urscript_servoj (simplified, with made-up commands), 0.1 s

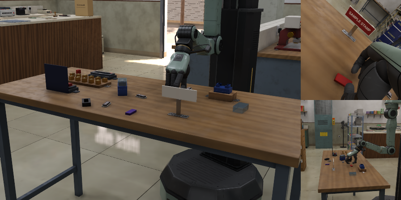R joints -21 -9 120 3 -72 -4, 477 185 21, 4 2 -100, 90 43 4, 15, tips 22 32 128, 23 81 130, 8 52 89, -13 49 79. Torso joints 651. Base. Camera 1446 1113 403, -63 -72 -29, -75 66 1
servoj([-0.3683, -0.1563, 2.0947, 0.0507, -1.2506, -0.0759])
rq_move(222)
set_thumb([0.022, 0.032, 0.128])
set_index([0.023, 0.081, 0.130])
set_middle([0.008, 0.052, 0.089])
set_ring([-0.013, 0.049, 0.079])
set_torso([0.651])
set_base([0.000, 0.000, 0.0000])

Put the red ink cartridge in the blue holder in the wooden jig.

servoj([-0.3800, -0.1680, 2.0503, 0.0506, -1.1909, -0.0733])
set_thumb([0.022, 0.032, 0.129])
set_ring([-0.013, 0.049, 0.080])
set_base([0.000, 0.000, -0.0005])
